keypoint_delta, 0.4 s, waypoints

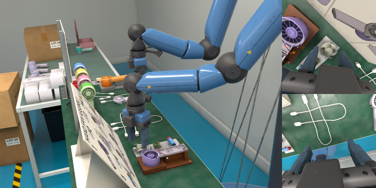R -33 467 1204, 0 100 0, -19 0 98, 94. L -47 584 931, 0 100 0, -75 0 66, 54. Base. Camera 1398, -3 39 92, 100 6 0

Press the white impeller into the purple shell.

R500500500 L501519500498499500497500499 B500500500
